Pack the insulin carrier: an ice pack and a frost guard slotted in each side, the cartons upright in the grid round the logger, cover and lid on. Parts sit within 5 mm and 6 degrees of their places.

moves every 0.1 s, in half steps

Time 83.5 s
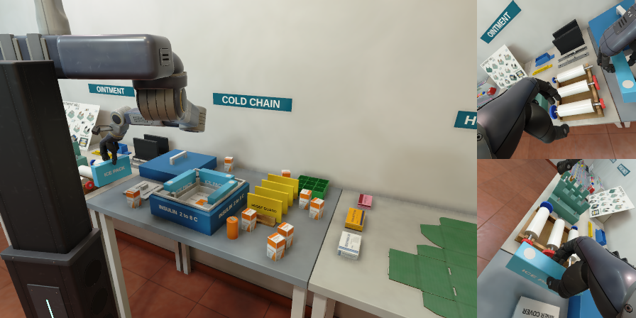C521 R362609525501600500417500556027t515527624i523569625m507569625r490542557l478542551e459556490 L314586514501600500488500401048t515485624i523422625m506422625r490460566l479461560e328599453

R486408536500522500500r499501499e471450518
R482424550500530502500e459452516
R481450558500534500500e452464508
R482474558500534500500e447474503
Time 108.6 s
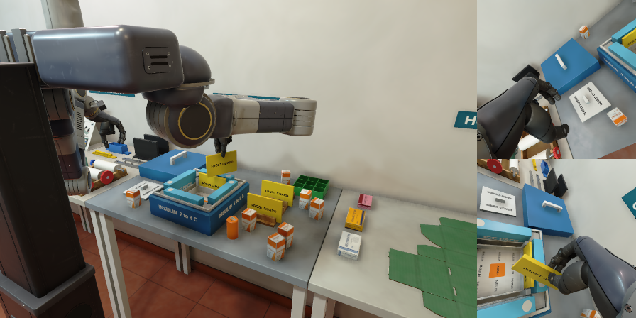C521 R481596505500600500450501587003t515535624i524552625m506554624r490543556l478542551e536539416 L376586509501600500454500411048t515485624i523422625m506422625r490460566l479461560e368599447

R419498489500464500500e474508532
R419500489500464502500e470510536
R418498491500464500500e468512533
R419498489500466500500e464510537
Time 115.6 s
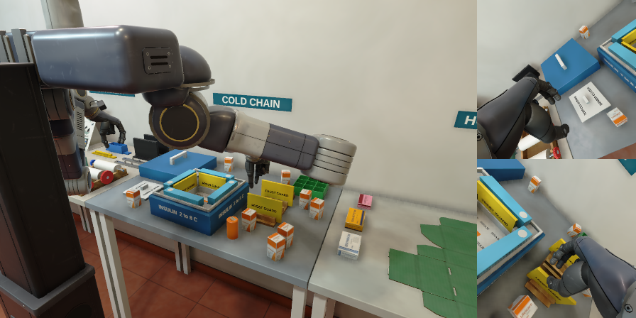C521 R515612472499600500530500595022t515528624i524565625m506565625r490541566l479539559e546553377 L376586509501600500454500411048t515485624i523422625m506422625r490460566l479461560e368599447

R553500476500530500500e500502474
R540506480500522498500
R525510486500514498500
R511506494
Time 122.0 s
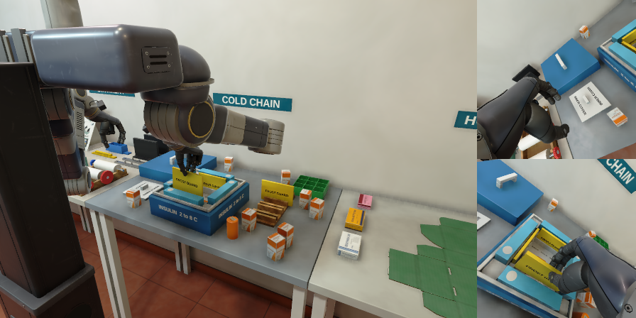C521 R454603475494600505547498588003t515538623i523556625m506556624r490542556l478542551e519556427 L376586509501600500454500411048t515485624i523422625m506422625r490460566l479461560e368599447

R505524495507498509500
R503524496
R507516495
R509508493
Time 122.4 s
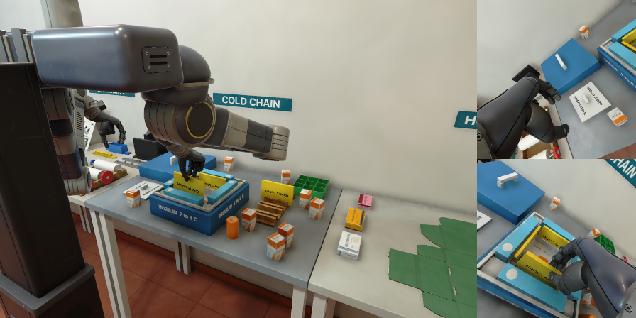C521 R455608475491599507547498588003t515538623i523556625m506556624r490542556l478542551e522559423 L376586509501600500454500411048t515485624i523422625m506422625r490460566l479461560e368599447

R505508497498500498500
R498514500497500493500
R489522504494500487500
R485526508492500485500
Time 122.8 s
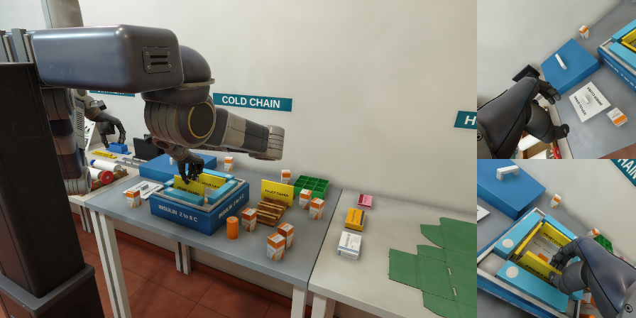C521 R455612475498600503546498589003t515538623i523556625m506556624r490542556l478542551e519559425 L376586509501600500454500411048t515485624i523422625m506422625r490460566l479461560e368599447

R488520500e474496522
R493510493499500496500e490496511
R499508494
R501512496
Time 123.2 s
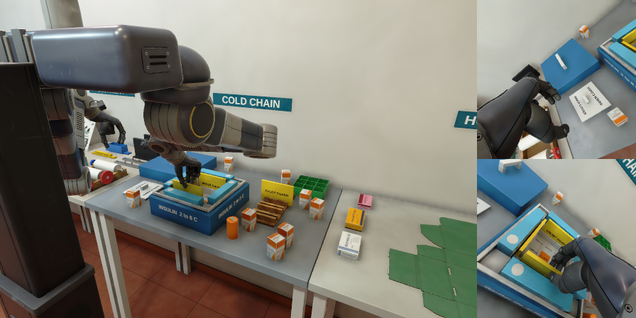C521 R453615475501600502546498589003t516538623i523556625m506556624r490542556l478542551e515559428 L376586509501600500454500411048t515485624i523422625m506422625r490460566l479461560e368599447

R502514498
R502516498
R500510498
hold
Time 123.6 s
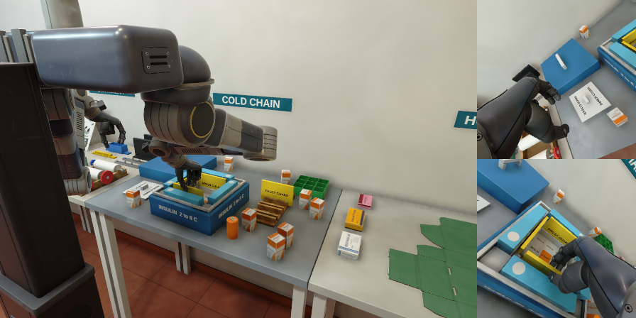C521 R453618475501600502546498589003t516538623i523556625m506556624r490542556l478542551e515561428 L376586510501600500454500411048t515485624i523422625m506422625r490460566l479461560e368599447

Rt501516493m499493497r500501500
hold
hold
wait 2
R503500496
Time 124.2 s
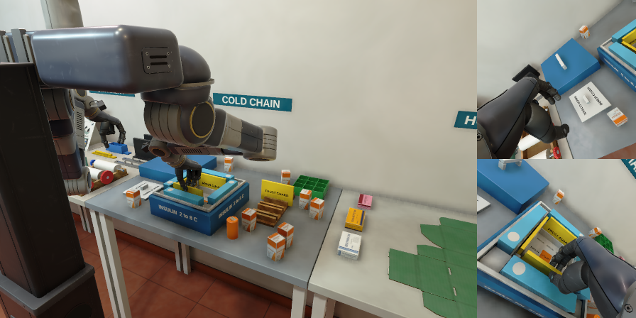C521 R453618475501600502546498589003t515538622i523556625m506556625r490543556l478542551e515561428 L376586509501600500454500411048t515485624i523422625m506422625r490460566l479461560e368599447

hold
hold
R500498498
hold
Rt500508498i500496499m500496499
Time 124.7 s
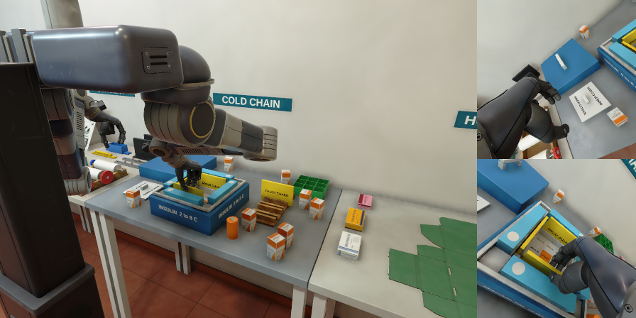C521 R453618475501600502546498589003t515538623i523556625m506556625r490543556l478542551e515561428 L376586509501600500454500411048t515485624i523422625m506422625r490460566l479461560e368599447

R501502496t500499500i500499500m500499500
Rt500499500i500501500m500501500
R500502498t500498500i500503500m500503500
R504492499t500497500i500504500m500504500
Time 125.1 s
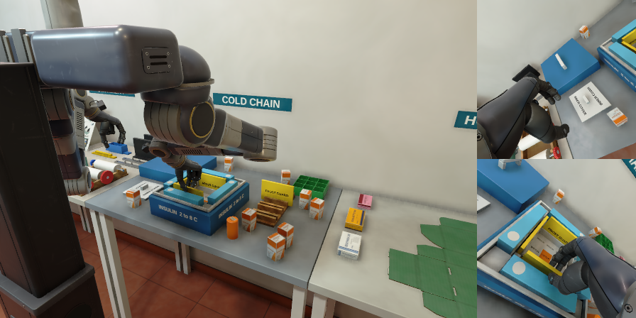C521 R453618475501600502546498589008t515535623i523558625m506558625r490543556l478542551e515561428 L376586509501600500454500411048t515485624i523422625m506422625r490460566l479461560e368599447

R512476500i500504500m500504500
R536468506t500497500i500504500m500505500r500499502l500499502
R565472513t500497501i500503500r500497504e551472472
R590482521500500502500t500497501i500503500m500503500r500498506l501498505e564470456
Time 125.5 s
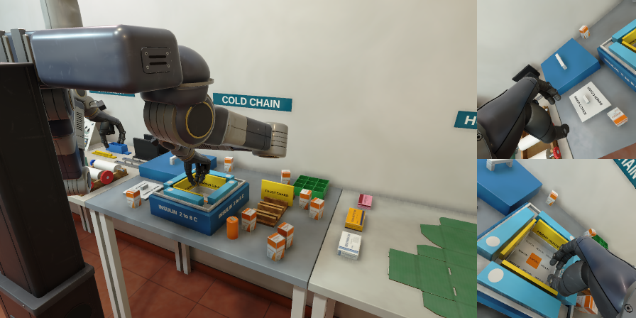C521 R464612478501600502546498589016t515532624i523563625m506563625r490541559l478541553e522557424 L376586510501600500454500411048t515485624i523422625m506422625r490460566l479461560e368599447

R604492523t500497501r500499504l501497504e564476444
R608498524m501501500l501498505e558478441
R607498526500500500500r500500502l500499504e550478443
R607498526t500499500r500500502e541480446
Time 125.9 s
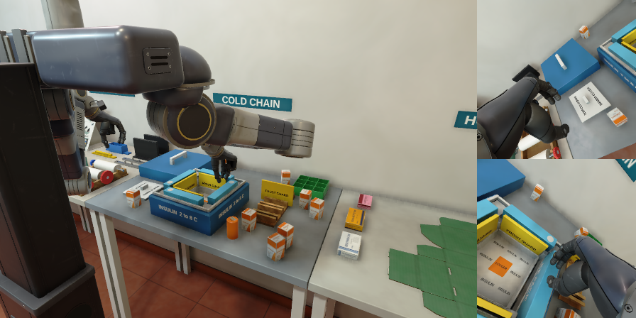C521 R487612484500600501546499589020t515530624i523564625m506564625r490541563l478539559e535552412 L376586509501600500454500411048t515485624i523422625m506422625r490460566l479461560e368599448

R607498526r500500502e532484451
R605498525500500500500r500500502e527482456
R607498526r500500502e522482463
R607498526500500500500i500501500m500501500e517484470
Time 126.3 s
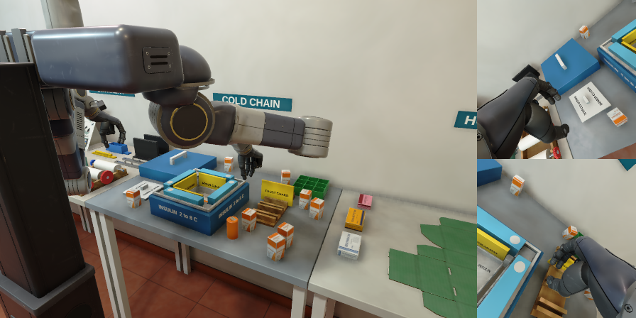C521 R511612490500600500546499589021t515529624i523564625m507565625r490540565l478539559e542548401 L376586509501600500454500411048t515485624i523422625m506422625r490460566l479461560e368599447

R605498525e511488480
R601498525500502500500e508488485
R597500524e505490493
R582502519500500500500
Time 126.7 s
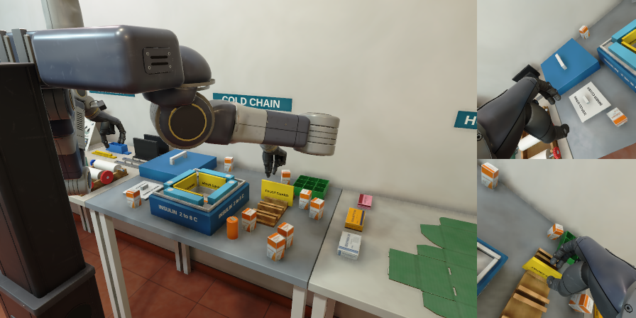C521 R533612495500600500547500588021t515529624i523565625m507565625r490540566l478539559e544545397 L376586509501600500454500411048t515485624i523422625m506422625r490460566l479461560e368599447

R557506511
R532506505
R510504502
R500500498
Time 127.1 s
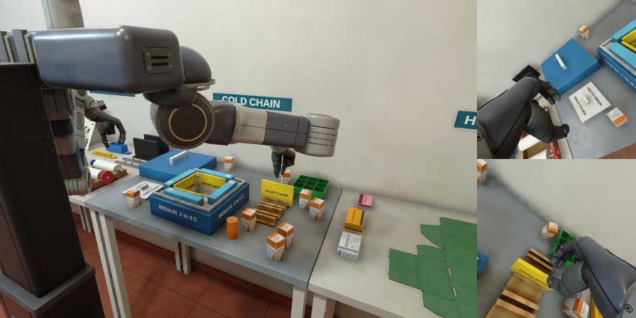C521 R539614497500600500547500588021t515529624i523565625m507565625r490540566l478539559e544546397 L376586509501600500454500411048t515485624i523422625m506422625r490460566l479461560e368599448

hold
hold
hold
hold
R496500499
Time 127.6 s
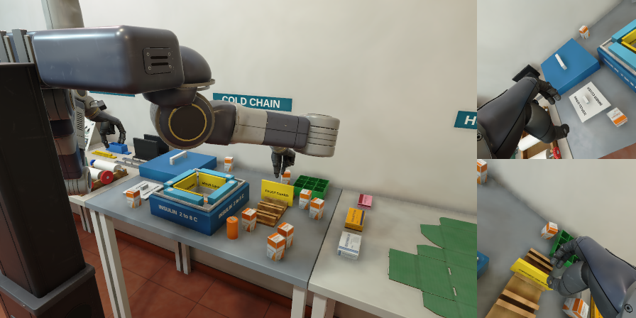C521 R539614497500600500547500588021t515529624i523565625m507565625r490540566l478539559e544546397 L376586509501600500454500411048t515485624i523422625m506422625r490460566l479461560e368599448

hold
hold
hold
R498510498
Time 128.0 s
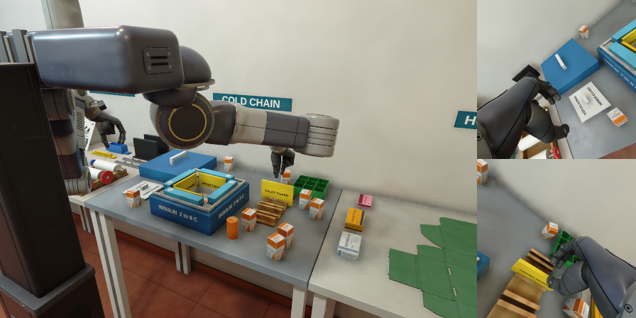C521 R539614497500600500547500588021t515529624i523565625m507565625r490540566l478539559e544546397 L376586509501600500454500411048t515485624i523422625m506422625r490460566l479461560e368599448

R498522498
R498534498
R500540498t500503500i500497500m500496500e493516507
R500538498t500504500i500496500m500495500
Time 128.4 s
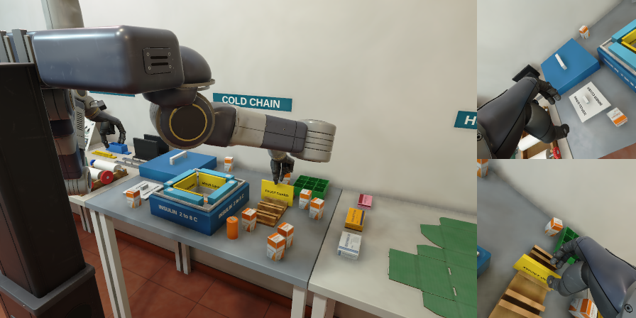C521 R539622497500600500547500588018t515530624i523564625m507564625r490540566l478539559e542549398 L376586509501600500454500411048t515485624i523422625m506422625r490460566l479461560e368599448

R500528498
R498514498t500501500i501500500m500499500
Rt501507498i500497499m499497498r500500499l501501499
Rt500502500i500499500m500498500r500499500l501500500
